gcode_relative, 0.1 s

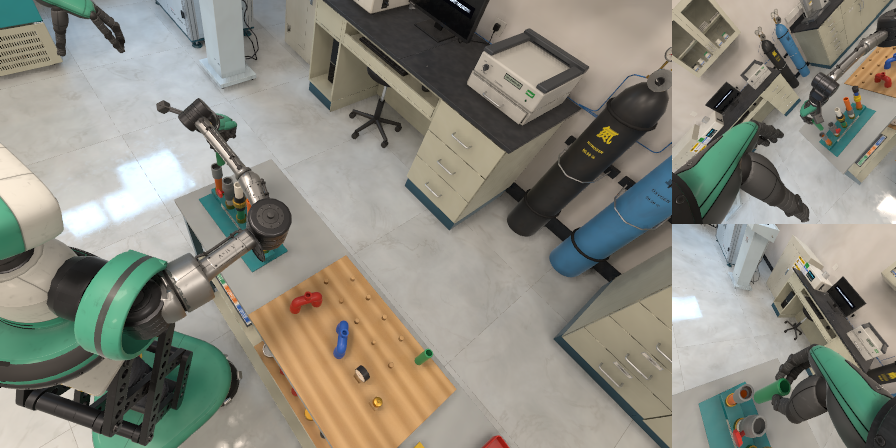R 573 -94 281, 0 0 -100, 100 0 0, 17, tips 15 30 124, 24 63 125, 6 62 125, -10 42 56, -22 42 51. L 481 133 565, 0 0 -100, -62 78 0, 96, tips 15 12 123, 21 -106 124, 4 -106 125, -13 -107 122, -28 -104 102. Base. Camera -155 -541 1111, 57 4 -82, 27 -95 15

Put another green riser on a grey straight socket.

T1 G91 G1 X0.6 Y4.7 Z-4.5 A0.0 B0.0 C0.0 S2.5
